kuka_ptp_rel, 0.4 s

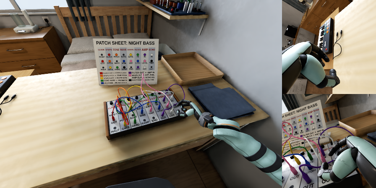R joints -7 58 -3 133 41 -30 99, 437 -241 896, 37 81 -45, 92 -39 5, 11, tips 16 22 90, 14 57 92, 5 36 58. L joints 133 109 -126 110 -141 90 -138, 454 532 1009, -12 12 -98, -71 -70 0, 12, tips 14 -22 91, 14 -57 91, 5 -37 62. Torso joints 200. Base. Head -9 37. Camera 170 -12 1320, 67 -12 -74, -15 -99 3

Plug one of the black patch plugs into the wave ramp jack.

R: PTP_REL {A1 6.77, A2 30.08, A3 0.13, A4 -0.15, A5 18.20, A6 -2.76, A7 -0.02}
R: GRIP(11.9)
R: SET_middle({middle_x 0.0, middle_y 0.1, middle_z 1.6})
L: PTP_REL {A1 0.25, A2 0.23, A3 0.01, A4 0.08, A5 -0.10, A6 0.21, A7 -0.25}
L: GRIP(12.5)
